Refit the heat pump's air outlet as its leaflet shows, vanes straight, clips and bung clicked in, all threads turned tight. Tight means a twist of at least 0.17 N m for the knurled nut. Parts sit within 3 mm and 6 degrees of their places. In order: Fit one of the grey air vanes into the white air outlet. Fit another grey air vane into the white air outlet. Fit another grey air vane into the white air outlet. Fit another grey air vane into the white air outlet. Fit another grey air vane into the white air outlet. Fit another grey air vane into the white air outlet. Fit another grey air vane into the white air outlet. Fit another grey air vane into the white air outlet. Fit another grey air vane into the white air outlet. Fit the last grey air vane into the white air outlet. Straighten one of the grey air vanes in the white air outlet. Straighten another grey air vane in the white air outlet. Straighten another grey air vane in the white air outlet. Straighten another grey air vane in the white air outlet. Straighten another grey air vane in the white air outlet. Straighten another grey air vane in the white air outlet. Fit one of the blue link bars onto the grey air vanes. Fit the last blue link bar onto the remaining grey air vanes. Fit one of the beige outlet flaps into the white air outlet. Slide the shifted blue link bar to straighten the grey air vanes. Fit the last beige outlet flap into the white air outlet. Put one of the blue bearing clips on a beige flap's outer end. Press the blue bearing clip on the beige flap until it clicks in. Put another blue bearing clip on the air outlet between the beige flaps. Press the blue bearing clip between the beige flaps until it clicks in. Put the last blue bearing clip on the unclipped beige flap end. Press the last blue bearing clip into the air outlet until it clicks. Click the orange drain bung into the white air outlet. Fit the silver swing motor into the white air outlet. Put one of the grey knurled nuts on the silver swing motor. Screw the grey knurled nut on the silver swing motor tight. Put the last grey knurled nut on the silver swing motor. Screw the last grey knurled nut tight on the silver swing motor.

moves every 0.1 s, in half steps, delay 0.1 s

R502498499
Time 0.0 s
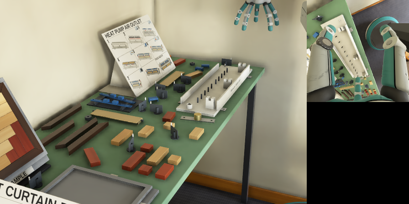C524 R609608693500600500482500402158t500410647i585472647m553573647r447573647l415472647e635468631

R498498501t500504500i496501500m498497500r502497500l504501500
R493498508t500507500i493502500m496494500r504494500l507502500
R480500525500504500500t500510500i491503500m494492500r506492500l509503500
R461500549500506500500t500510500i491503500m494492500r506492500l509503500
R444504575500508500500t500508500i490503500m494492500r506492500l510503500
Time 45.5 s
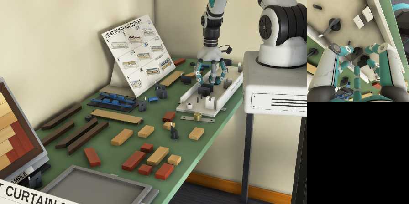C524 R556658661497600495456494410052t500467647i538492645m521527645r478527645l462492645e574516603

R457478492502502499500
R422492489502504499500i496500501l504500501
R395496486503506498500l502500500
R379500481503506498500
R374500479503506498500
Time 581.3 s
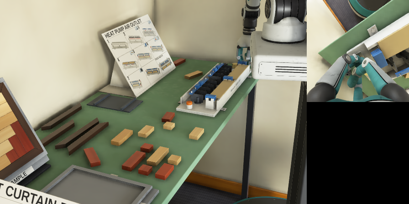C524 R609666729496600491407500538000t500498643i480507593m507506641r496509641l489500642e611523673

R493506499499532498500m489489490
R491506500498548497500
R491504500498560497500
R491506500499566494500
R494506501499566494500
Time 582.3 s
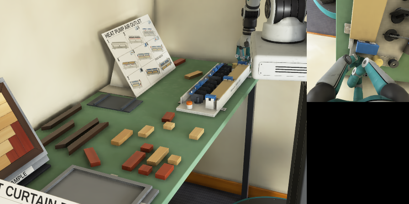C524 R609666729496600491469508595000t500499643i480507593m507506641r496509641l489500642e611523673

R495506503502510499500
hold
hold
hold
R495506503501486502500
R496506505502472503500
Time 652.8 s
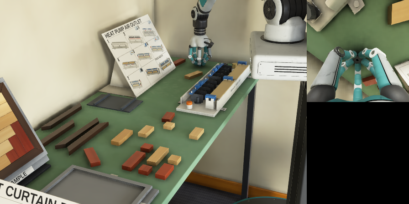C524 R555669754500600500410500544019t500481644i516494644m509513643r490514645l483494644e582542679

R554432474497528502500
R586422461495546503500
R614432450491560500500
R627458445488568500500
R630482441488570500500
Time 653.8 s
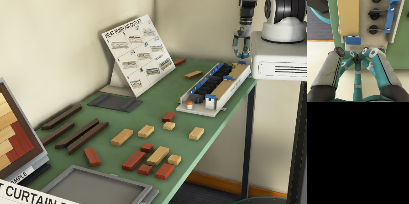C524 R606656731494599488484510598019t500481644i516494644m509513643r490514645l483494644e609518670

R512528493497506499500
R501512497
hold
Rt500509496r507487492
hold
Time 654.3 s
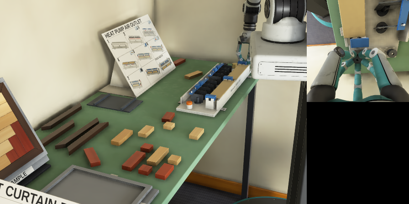C524 R609661730493599487489512599018t500481644i516494644m509513643r490514645l483494644e612521672

hold
hold
R500500500
hold
hold
R499498498
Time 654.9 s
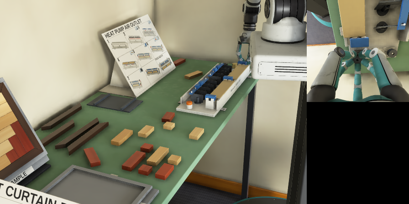C524 R609662730493599487489512599018t500482645i516494644m509513643r490514645l483494644e612521673

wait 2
R499500498
R499502498502500499500
R497502499t500509495i488504494m496491495l511504494
R497502499
R499504498
R499506498
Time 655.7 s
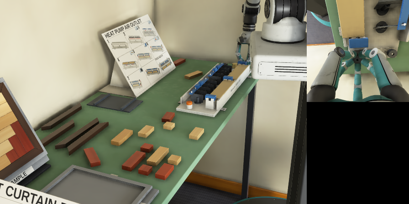C524 R608663730494599488489511599018t500482645i516494645m510513643r490514645l483494644e611522673

R500506500
R500506500
R501506497
R501506497
R501504497
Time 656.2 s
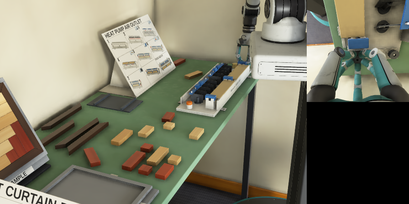C524 R608665730494599488489512599018t500482645i516494645m510513643r490514644l483494644e611523674

R499502498
hold
hold
hold
Rt500496500i503499500m502503500r498503500l497499500
Rt500494500
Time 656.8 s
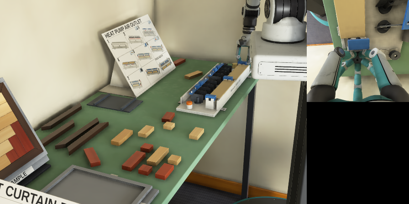C524 R608665730494599488489511599019t500481645i516494645m510513643r490514645l482494644e611524674

Ri503499500l497499500
Rt500498500i503499500m502503500r498503500l497499500
Rt500502500m502503500r498503500l497499500
Rt500503500i503498500l497499500
Ri503498500m502503500r498503500l497499500
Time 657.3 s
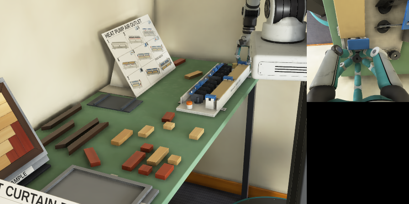C524 R608665730494599488489512599028t500477645i519494644m512517643r487518644l478493644e611524674

Ri503497500m502503500
Rt500501500i503497500r499501500
Ri503497500
Rt500502500i503496500m501501499l499500499
Ri504495501
Rt500499500i503497500m499498501r500500502l502501501
Rt500497499i503497499m498497500r500500501l503501500
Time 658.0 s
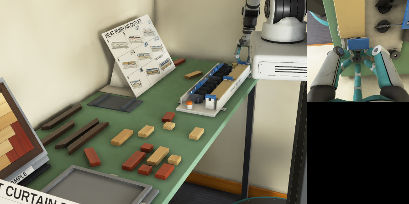C524 R608665730494599488489512599032t500479645i521493643m515521642r485520644l475492643e611524674

Rt500495499m498498500r500501501l503501500
Rm500500501r500501501l501500501
Rt500499500i504497500
Rt500502501i505496502
Ri506496502m501501501l498500501
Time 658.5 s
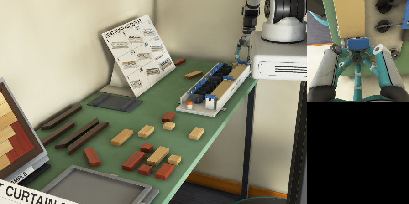C524 R608665730494599488489512599034t500475645i523492641m514520644r485522647l477492645e611524674

Ri506495503m501501502l498500502
Ri506495503
Ri506495503
Ri505496502m500501501
Ri502497501
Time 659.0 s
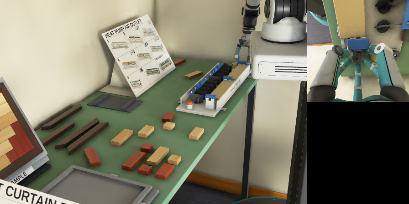C524 R608665730494599488489512599034t500477645i530490644m515521646r485522647l475492647e611524674

Ri498499499
Ri495500498
R501494497i494501498
R502488499i493501497
R503484501i493501497
R504484503
R501488502i498499500
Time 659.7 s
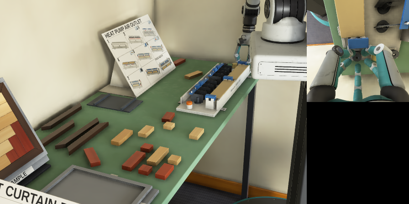C524 R608663731494599488489511599035t500477645i523492641m515522647r485522647l475492647e612522673

R500494500i502498502
Rt500499501i501500502
Rt500498501i499502501
Rt500499501i507499505m499498500r501498500l502500500
R502496503503500498500t500503501i504500504m497495500r503495500l505501500
R503496510507500496500t500507500i500500503m495493500r505493500l508502500
R503494514512500493500t500510500i494502501m494491500r506491500l510503500
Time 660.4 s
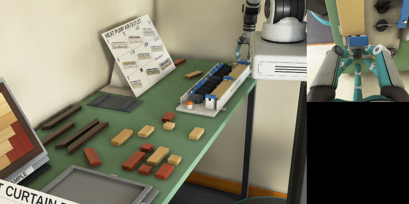C524 R609662732495599489489510599031t500477647i528491646m514519647r486519647l478493647e611522673

R505494518514500492500t500505500i490503501m497495500r503495500l505502500
R504492516513500495500t500505500i489504500m496495499r504495499l506502499
R501496513511500496500i491503499m498498499r502498499l503501499
R487506514t500509496i491503494m492490494r508490494l512504494
R478516514t500501500i498501500m499499500r501499500l501500500
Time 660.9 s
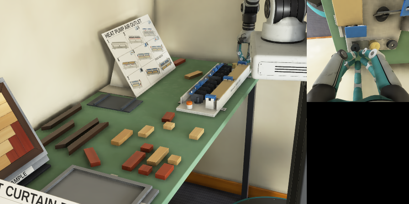C524 R610661736499600499489500599012t500486647i516495647m508512647r492512647l486495646e610520671

R486518503i499500500
R500514488t500501500i498501500m499499499r501499499l502501499
R514508483t500501500i500500501m500500501r500500501l500500501
R523502487i499500500m499499500r501499500l501500500
R528500484t500505497i490503494m493491494r507491494l510503494
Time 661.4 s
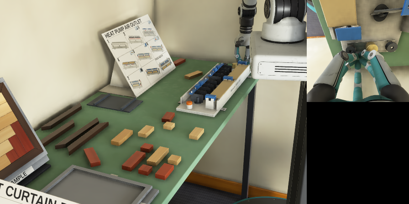C524 R609665737500600500489500599007t500491645i513496646m508510647r493510647l488497646e610522673

R526500481t500496502i498500500m499500500r500499500l501499500
R523500476t500494503
R519500469t500496503l500499501
R513502465t500499501
R507502464i501495502m501497499
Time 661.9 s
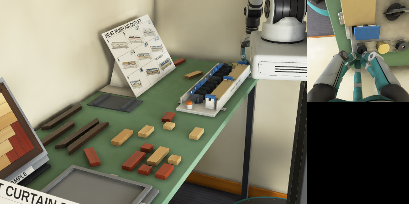C524 R614665733500600501489499599010t500488647i511502645m506513648r492510647l487496647e613520672

R508496473499500498500i503494503
R508488486i504495503
R504480511i502498501
R493480532t500501499i501500500
R475488541
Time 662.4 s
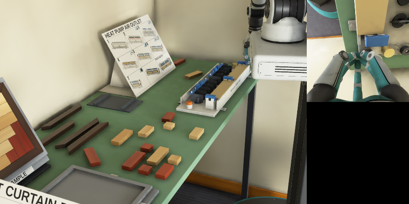C524 R616662730500600501490500599010t500487647i511496646m507511647r492510647l488496647e613518670

R463496541
R459506530
R464514518
R479516500
R499514487
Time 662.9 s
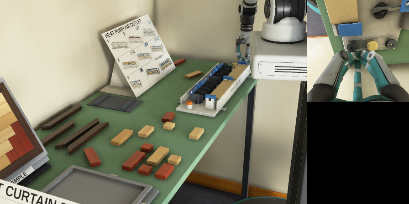C524 R607664738501600500489500599010t500487647i511496646m507511647r492510647l488496647e609523673

R515508485
R523502487
R528502484
R528502480t500497502
R522500474t500496502
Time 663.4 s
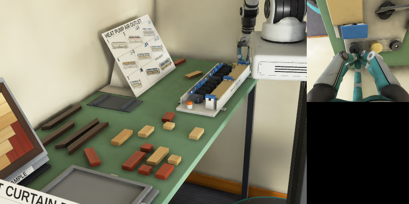C524 R612665736500600500490500599008t500490645i512497646m507511647r492510647l488496647e611522673

R517498470
R513500465t500499500i499496501
R509500463t500501500i501495502
R508496470i503493503
R510488485i504495503
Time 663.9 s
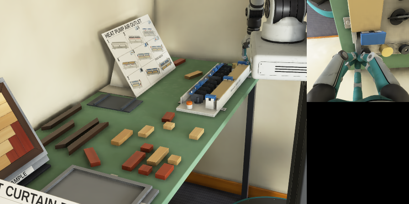C524 R616665729500600500490500599011t500487647i509498645m507512648r492510647l488496647e613518670

R504482511i502498501
R493482532i501500500
R475488541t500501499
R463496541
R458506531
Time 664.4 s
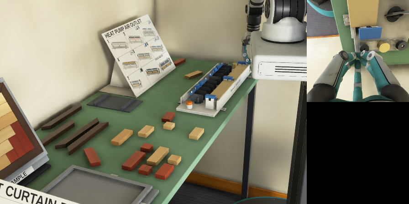C524 R613662735500600500489500599010t500487647i511496646m507511647r492510647l488496647e611520671

R462512519
R479516500
R499514487
R516508484
R524502486
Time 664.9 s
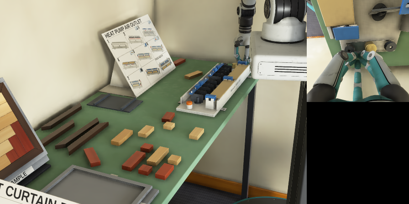C524 R608665737501600500489500599008t500489646i512497646m507511647r492510647l488496647e609522673

R528502484
R528500480t500496502
R522500474
R517500470
R513500465t500500501i499496500
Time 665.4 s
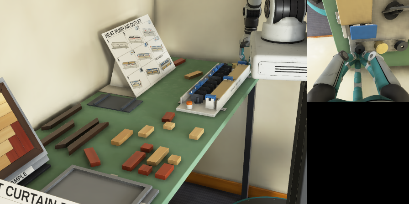C524 R613665734500600501490499599010t500488647i513501646m507512647r492510647l488496647e612521672

R509500463t500501500i500495502
R508496470i503493504
R510488485i504493504
R504482511i502497501
R493482532i500500499
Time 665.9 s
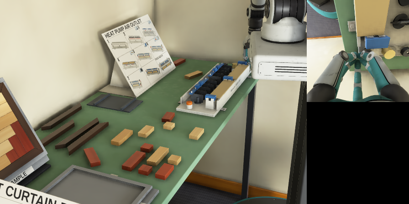C524 R617664728500600500490500599010t500487647i511496647m507511647r492510647l488496647e614517669

R475488541i500501499
R465494540
R474498524
hold
hold
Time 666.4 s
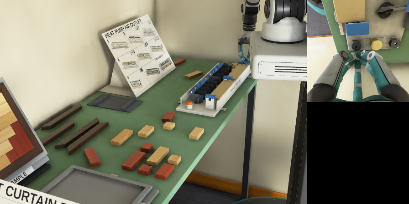C524 R611662737501600500490500599009t500487647i512496646m507511647r492510647l488496647e611520672

hold
R485506506
R469514510
R478518501
R499514487
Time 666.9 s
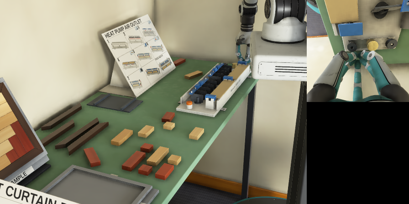C524 R608663738500600500489500599009t500487647i512496646m507511647r492510647l488496647e609522673

R515506485
R523502487t500499500
R528502484
R528500480t500496501
R522500474t500496502
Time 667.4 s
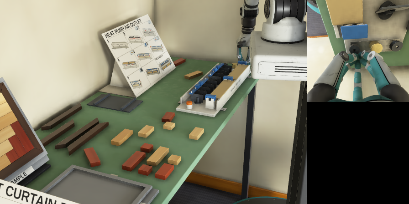C524 R611665736500600501490499599007t500491645i512497646m507511647r492510647l488497647e611522673

R517500470
R513500465i499496500
R509500463t500501500i500492502
R508496470
R510488485i504494504
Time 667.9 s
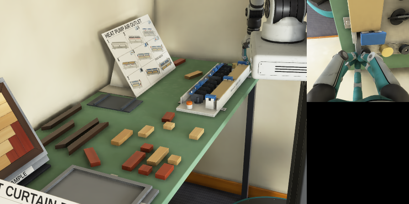C524 R615665730500600501490499599011t500487647i508499644m507513648r492510647l488496647e613519671

R504482511i502499501
R493482532
R475488541
R463496541
R458506531
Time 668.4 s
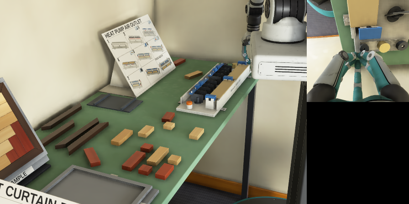C524 R614662734500600500490500599010t500487647i511496647m507511647r492510647l488496647e612519671

R462512519
R479516500
R499514487
R515508485
R524502486
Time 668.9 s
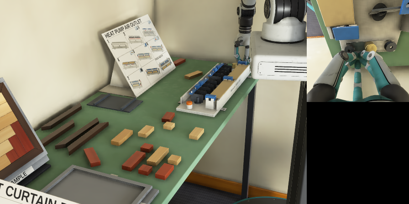C524 R607665737501600500490500599009t500489647i512496647m507511647r492510647l488496647e609523673

R528502484
R528500480t500496501
R524500473
R517500470t500497501i499498500
R513500465t500500501i498496500
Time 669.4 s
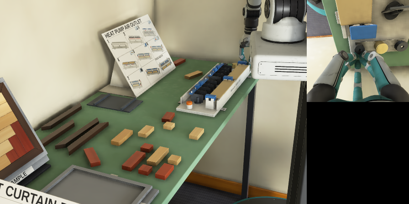C524 R613665734500600501490499599010t500488646i513501646m507512647r492510647l488496647e612521672

R508500461t500501500
R508496470i503493503
R510490485i504494503
R504482511i502498501
R493480532
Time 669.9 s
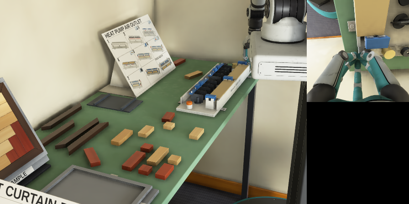C524 R616664728500600500490500599010t500487647i511496646m507511647r492510647l488496647e614518670

R476486543
R463496541
R458506531
R462514519
R479516500
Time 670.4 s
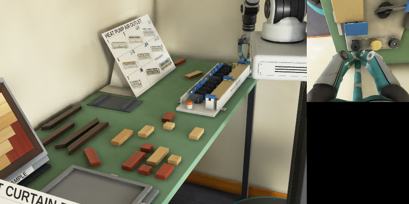C524 R610663737501600500490500599010t500487647i511496646m507511647r492510647l488496647e610521672

R499514487
R516508484
R524502486
R528502484
R528502480t500497501
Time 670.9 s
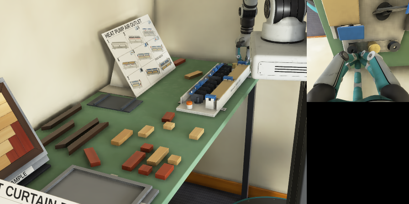C524 R609665737500600501490499599008t500491645i512497646m507511647r492510647l488497647e610522673

R522500474t500496502i500499500
R517498470
R512500464t500500501i499496501
R509500463t500501500
R508496473i503493503
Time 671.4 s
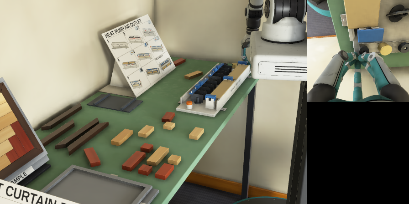C524 R615665730500600501490499599011t500487647i508500644m507513648r492510647l488496647e613519671

R509488488i504495503
R503482510i502498501
R493480532
R478488542i501500500
R467496539
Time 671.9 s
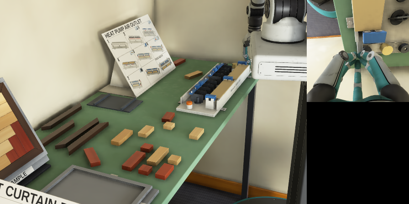C524 R615662732500600500490500599010t500487647i511496646m507511647r492510647l488496647e612519671

R473498522
hold
R499498498
hold
R497500499
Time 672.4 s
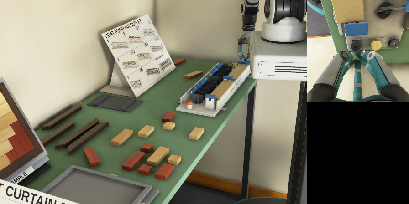C524 R611662737500600500489500599010t500487647i512496646m507511647r492510647l488496647e611521672

R485506506
R474514510
R479516500
R497514486
R514508483
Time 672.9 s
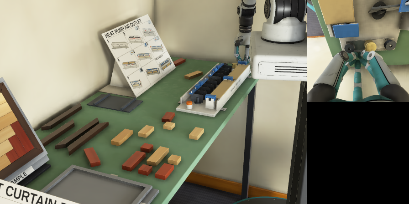C524 R607665738501600500489500599010t500487647i512496646m507511647r492510647l488496647e609523674

R525502488
R529502486t500497501
R528502480
R522500474t500496501
R517498470i499498500
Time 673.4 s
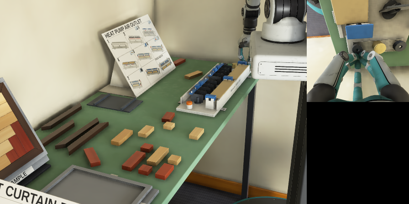C524 R612666735500600501490500599008t500489646i512498646m507511647r492510647l488496647e611522673

R513500465t500500501i499496500
R508502461t500501500
R508496470i503494503
R510488485i504493504
R504482511i502497502
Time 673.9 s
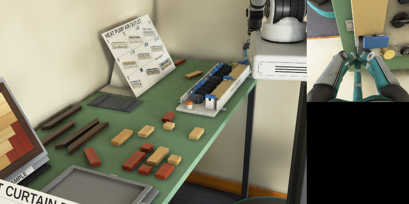C524 R616665728500600500490500599010t500487647i510498645m507512648r492510647l488496647e613518670

R493480532i500500501
R476488543i500501500
R463496541
R458506531
R462512519
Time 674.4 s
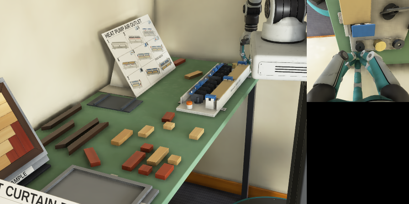C524 R611662737501600500490500599010t500487647i512496647m507511647r492510647l488496647e610521672

R479516500
R499514487
R515508485
R523502487
R528502484
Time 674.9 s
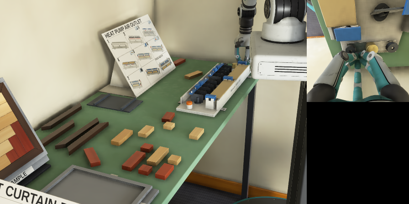C524 R608666737501600500489500599008t500490646i512497647m507511647r492510647l488496647e609523674

R528502480t500497502
R524500473t500496502
R517498470
R513500465t500499500i498496500
R508500461t500501499
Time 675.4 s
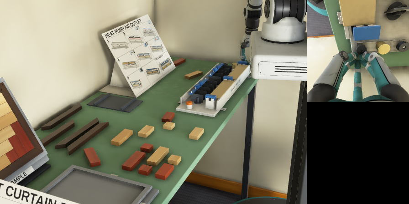C524 R615665733500600501490499599011t500487647i511503645m506514648r492510647l488496647e613520671

R508496470i503493502
R510488485t500501500i504493503
R504482511i502497501
R493482532i501499500
R475488541
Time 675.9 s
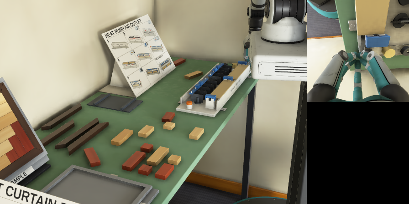C524 R616664729500600500489500599010t500487647i511496647m507511647r492510647l488496647e614518670

R463496541
R459506530
R462512519i500500501
R479516500
R499514487
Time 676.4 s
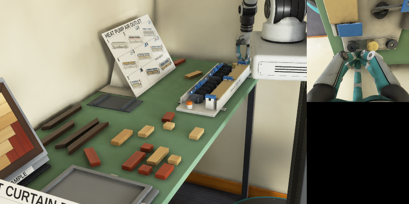C524 R607664738501600500489500599010t500487647i512496647m507511647r492510647l488496647e609523674

R515508485
R523502487
R528502484t500497501
R528502480
R524500473t500496502
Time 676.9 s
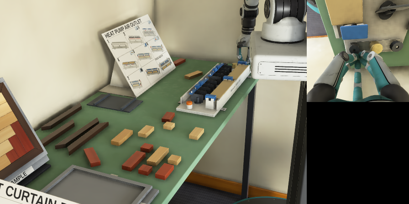C524 R611666736500600501490499599007t500491645i512497647m507511647r492510647l488497647e611522673

R517498470t500497501
R513500465t500499500i498496499
R508502461t500501500i499492500
R508496470t500501500i503493502
R510488485i504495503
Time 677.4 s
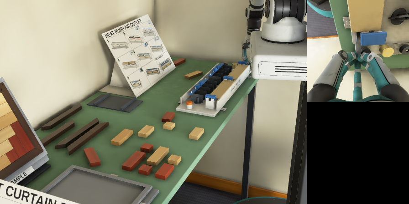C524 R615666729500600500490500599011t500487647i508499644m507513648r492510647l488496647e613519671

R504482511i502498501
R493480532i501500501
R476488543
R467496539
R474498524
